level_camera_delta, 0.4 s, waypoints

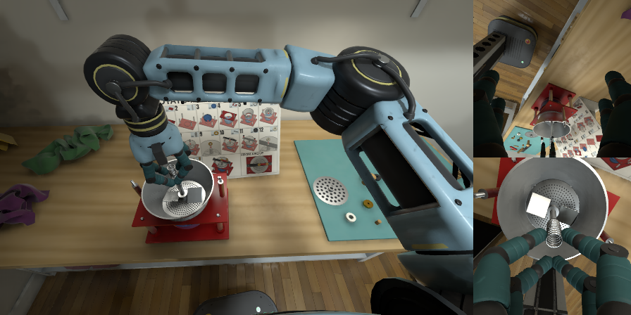R -138 326 233, 1 100 -1, 91 -1 42, 14, tips 19 -13 131, 19 17 131, -19 6 130, -19 -6 130. L -496 249 37, 21 97 12, -51 0 86, 112, tips 19 66 131, 19 -66 131, -19 -66 131, -19 66 131. Base. Camera 1411, 0 76 65, 100 0 0

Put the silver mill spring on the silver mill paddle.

R500542501500500500486t500504498i500493497m500494497r500507497 L500500500 B500500500
